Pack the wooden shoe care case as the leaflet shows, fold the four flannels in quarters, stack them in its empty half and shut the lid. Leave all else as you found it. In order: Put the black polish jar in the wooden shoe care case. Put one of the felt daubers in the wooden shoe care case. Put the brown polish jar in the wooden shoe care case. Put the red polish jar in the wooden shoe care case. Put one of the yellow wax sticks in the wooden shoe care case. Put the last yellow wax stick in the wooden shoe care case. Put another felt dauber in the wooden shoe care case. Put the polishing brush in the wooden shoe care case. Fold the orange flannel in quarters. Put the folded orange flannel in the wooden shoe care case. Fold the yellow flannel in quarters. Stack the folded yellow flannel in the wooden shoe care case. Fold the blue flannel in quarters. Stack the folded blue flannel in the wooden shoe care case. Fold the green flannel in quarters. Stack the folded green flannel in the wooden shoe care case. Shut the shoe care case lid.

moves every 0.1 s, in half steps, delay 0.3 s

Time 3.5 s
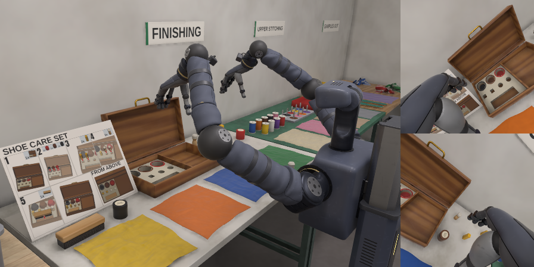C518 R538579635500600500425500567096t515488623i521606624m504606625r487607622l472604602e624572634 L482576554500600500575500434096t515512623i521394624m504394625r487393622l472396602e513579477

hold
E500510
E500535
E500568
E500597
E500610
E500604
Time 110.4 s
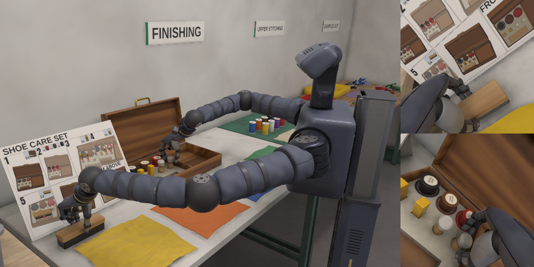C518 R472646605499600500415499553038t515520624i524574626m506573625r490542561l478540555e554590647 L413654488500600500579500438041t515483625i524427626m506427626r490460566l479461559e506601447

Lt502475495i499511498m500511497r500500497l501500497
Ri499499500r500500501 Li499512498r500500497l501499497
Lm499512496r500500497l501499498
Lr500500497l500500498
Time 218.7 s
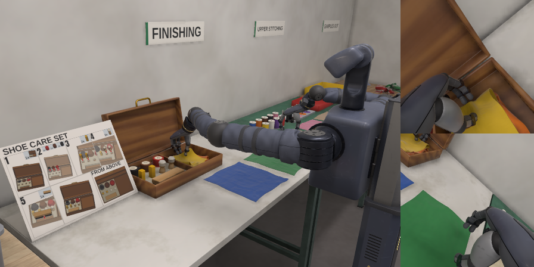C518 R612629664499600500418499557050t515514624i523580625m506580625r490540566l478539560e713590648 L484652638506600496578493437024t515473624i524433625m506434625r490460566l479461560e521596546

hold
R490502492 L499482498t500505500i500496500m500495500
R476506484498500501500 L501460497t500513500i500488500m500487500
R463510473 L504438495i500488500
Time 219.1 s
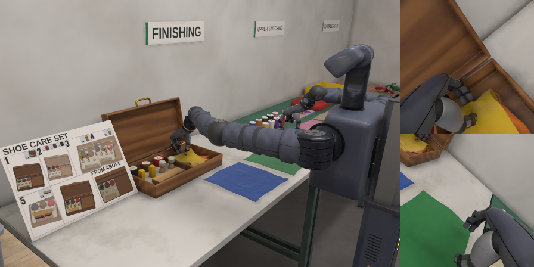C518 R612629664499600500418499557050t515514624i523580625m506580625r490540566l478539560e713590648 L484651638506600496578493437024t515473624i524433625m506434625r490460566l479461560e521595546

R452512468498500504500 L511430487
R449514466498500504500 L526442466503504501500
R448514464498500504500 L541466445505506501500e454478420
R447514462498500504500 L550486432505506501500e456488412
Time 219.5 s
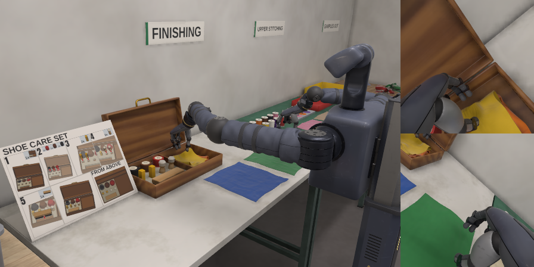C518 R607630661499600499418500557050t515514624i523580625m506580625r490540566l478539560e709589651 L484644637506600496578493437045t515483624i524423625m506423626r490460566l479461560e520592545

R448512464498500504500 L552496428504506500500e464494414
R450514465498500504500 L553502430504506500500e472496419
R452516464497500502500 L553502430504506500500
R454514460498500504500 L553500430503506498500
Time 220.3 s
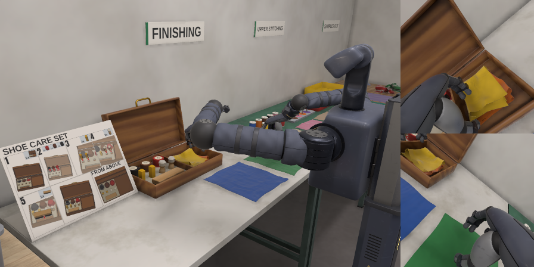C518 R586636646494600496418498557050t515514624i523580625m506580625r490540566l478539560e685585663 L503635613504600502573499432050t515486624i524420625m506421625r490460566l479461560e507587514

R471520445 L555512433504506500500
R476520445 L558518437e500506451
R477520444 L558524441e501504464
R482522443 L558530446
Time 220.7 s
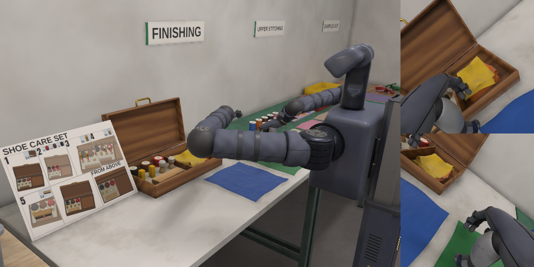C518 R578640635493600494418498557050t515514624i523580625m506580625r490540566l478539560e671584666 L514635598504600507569502428050t515486624i524420625m506421625r490460566l479461560e505588499

R481524446 L558538449
R483534452 L555546455
R487546463 L547554462
R495550477 L533560473
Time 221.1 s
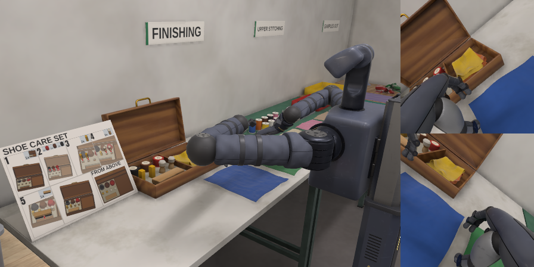C518 R573644623493600494418498557050t515514624i523580625m506580625r490540566l478539560e656586666 L526640585503600508569504427050t515486624i524420625m506421625r490460566l479461560e505590490

R499546487 L518560484e503530498
R499536494 L511550491e502520499
R498526497 L507534496
R499514498 L502518499
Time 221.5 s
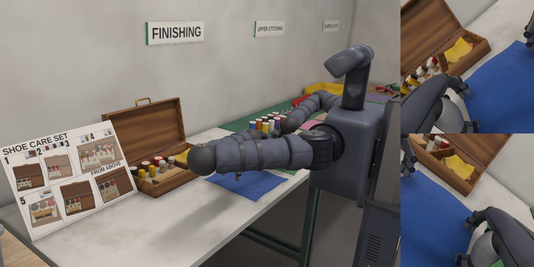C518 R570653615493600494418498557050t515514624i523580625m506580625r490540566l478539560e645591665 L536651577504600508569503427050t515486624i524420625m506421625r490460566l479461560e506597488

hold
L500500500
hold
hold
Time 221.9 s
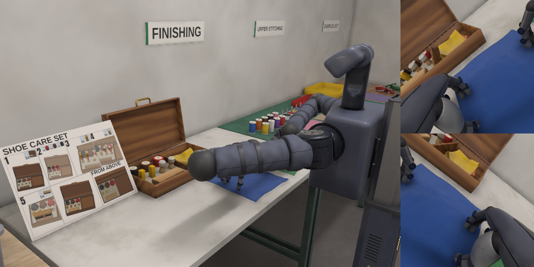C518 R570659614493600494418498557050t515514624i523580625m506580625r490540566l478539560e643595665 L538659576504600508569503427050t515486624i524420625m506421625r490460566l479461560e506600488

R500504500 L500504500
R500508500 L501508502
R500508500 L501510502
R500506500 L500510500
L500512500
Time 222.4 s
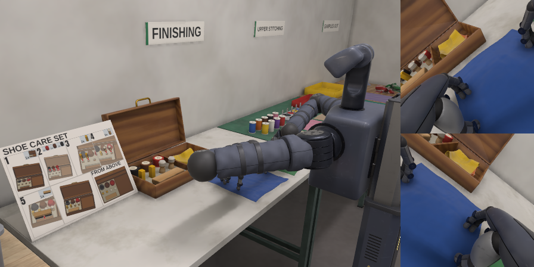C518 R570660614493600494418497557050t515514624i523580625m506580625r490540566l478539560e643595665 L537660576504600508569503427050t515486624i524420625m506421625r490460566l479461560e506601488

R500506500
Rt500499500 L499508498
L499508498500500500500
Lt502501501
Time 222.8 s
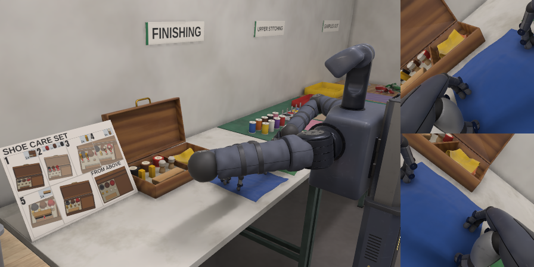C518 R570660614493600494418497557050t515515624i523580625m506580625r490540566l478539560e643596665 L538660576504600508568503427050t514486624i524420625m506421625r490460566l479461560e506601488

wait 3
Rt500498500
Lt502502500
hold
R500506500 Lt503502500
Rt500503501i500496500m500496500 Lt502497500i500504500m500504500
Rt500504500i500495500m500495500 Lt501495500i500505500m500505500
Rt501505500i500495500 Li500505500m500505500
Ri500495500m500495500 L498506501i500505500m500505500
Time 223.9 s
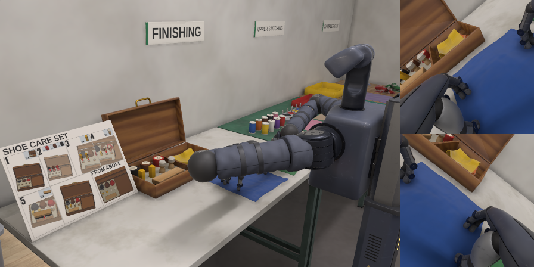C518 R570660614493600494418498557050t514514624i523580625m506580625r490540566l478539560e643596665 L538660576504600507568502427050t515486624i524420625m506421625r490460566l479461560e506601488

Rt501504500i500495500m500495500 Lt501496500i500504500m500505500
Rt500504500i500495500m500495500 Lt500496500i500504500m500505500
Rt500504500i500495500m500495500 L497508499t500496500i500504500m500505500
Rt500504500i500495500m500495500 Lt500495500i500504500m500505500
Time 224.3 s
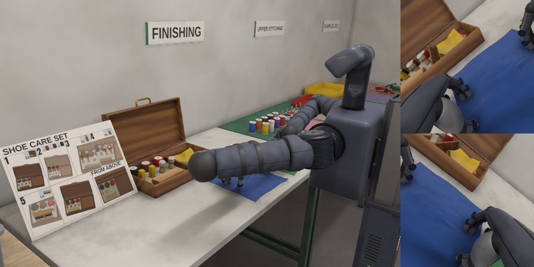C518 R570660613493600494418498557041t515517624i523573625m506574625r490540566l478539560e643596665 L538660576505600507568502427041t515483624i524427625m506427625r490460566l479461560e506601488

Rt500504500i500495500m500495500 L497506499i500504500m500505500
Rt500505500i500495500m500495500 Lt500495500i500504500m500505500
R499508503i500495500m500495500 Lt500495500i500504500m500505500
Rt500505500i500495500m500495500 Lt500495500i500504500m500505500
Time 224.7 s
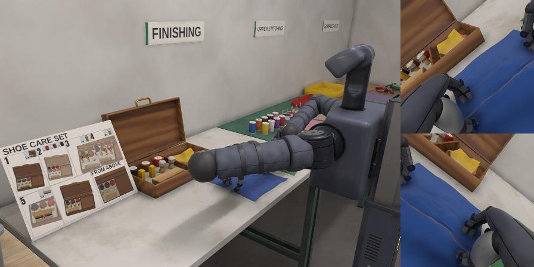C518 R570660613493600494418498557032t515520624i523567626m506568625r490540566l478539560e643596664 L538660576504600508568503427033t515481624i524432625m506433625r490460566l479461560e506601488

Rt500505500i500494500m500495500 Lt500495500i500504500m500506500
R499506503t500505500i500494500m500495500 Lt500495500i500504500m500506500
Rt500505500i500494500m500495500 Lt500495500i500504500m500506500
Rt500505500i500494500m500495500 Lt500494500i500505500m500506500
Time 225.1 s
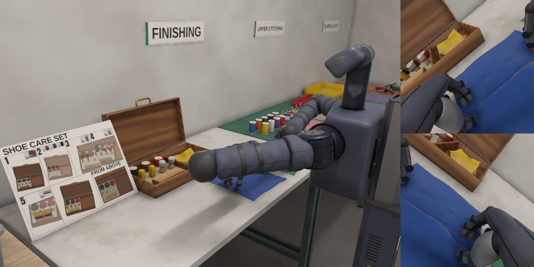C518 R570660613493600494418498557023t515523624i523561626m506562625r490540566l478539560e643596664 L538660576504600508568503427023t515476624i524437625m506439626r490460566l479461560e506601488

Rt500506500i500494500m500495500 L497508499t500494500i500505500m500506500
R501508502t500506500i500494499m500495500 Lt500494500i500505500m500506500
Rt500506500i500494498m500495500 Lt500494500i500505500m500505500
Rt500506500m500495500 Lt500494500i500505500m500504500
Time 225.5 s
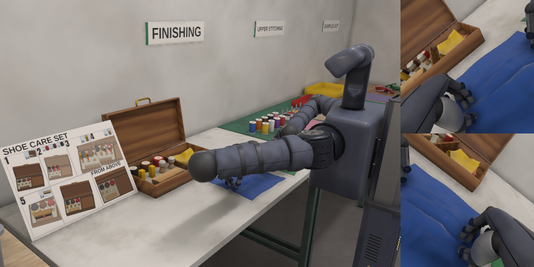C518 R570660613493600494418497557012t515528624i524553626m506556625r490540566l478539560e643596665 L538660576504600508568503427011t515471625i524442625m506446626r490460566l479461560e506601488

Rt500506500m500495500 Lt500494500i500505500m500503500
Rt500503499i500499500m500497500 Lt500493500i499505499
Rt501518494i497494498m499493496r500501498l501500499 L499508498t500490497m499505498
Rt503531487i495487494m498487492r500500497l501500497 Lt502475490i496512495m498512493r500500498l500500498
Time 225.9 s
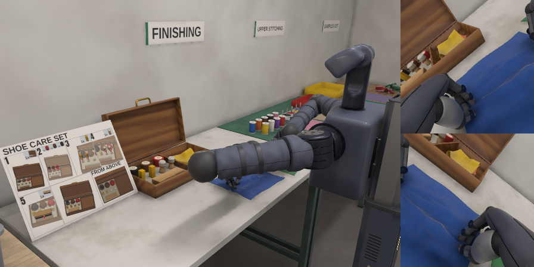C518 R570660613493600494418497557002t515532625i524548625m507551626r490540566l478539560e643596664 L538660576504600508568503427001t515466625i524448626m507451626r490460566l479461560e506601488

Rt505540480i493482491m497482489r500500497 Lt504462481i494518491m497518488r500500497l501500497
R502506503i494482491r500500497l501500497 Lt505459478i494520490m497520487
Rr500500497 Li494519491r500500497l501499497
R500508504t506540480m497482489r500500497l500500498 Lr500500497
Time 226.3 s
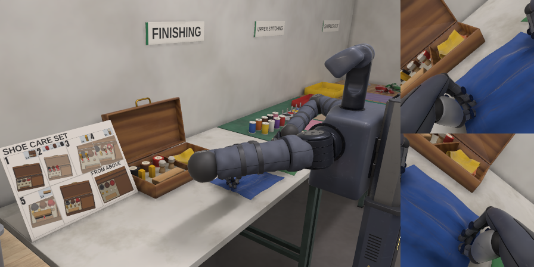C518 R570660613493600494418497557000t515534625i523548625m507550625r490540564l479539558e643596664 L538660576504600508568503427000t515465625i524450625m507451626r490460565l479461559e506601488

Ri493482491r500500497l500500498 Ll500500498
Rl500500498 Lr499500497l500500498
Rt506540480m497481489r500501497l500501498 Ll500500498
Rl500501498 Lr500499497l500499498
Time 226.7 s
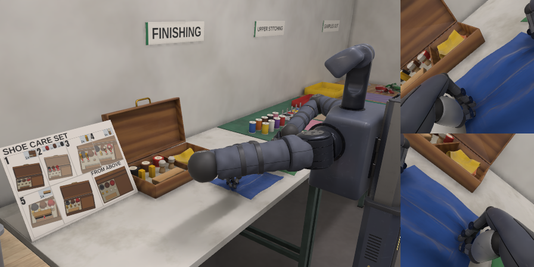C518 R570660613493600494418497557000t514534625i524548625m507549625r490540561l479539555e643596664 L538660576504600508568503427000t515464625i523452625m506451626r491460561l479460555e506601488

R502510503t506541480l500501498 Ll500499498
R502510503m497481488r500501498 Lr500499498
Rl500501499 Lr499499498l500499499
Rt506541479r499501499l500501499 Ll500499499
R502508503r499502499 Lr500499499
